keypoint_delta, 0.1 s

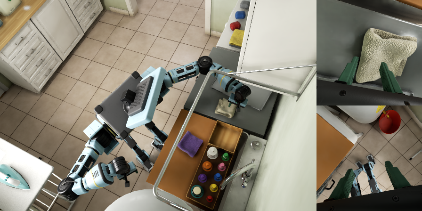R -392 1431 343, 1 100 0, -88 1 -47, 66. L 273 1543 801, -15 99 7, -88 -16 44, 46. Base. Camera 1596, -14 87 48, 99 16 0

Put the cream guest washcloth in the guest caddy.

R500500500 L501516499500500500500500500
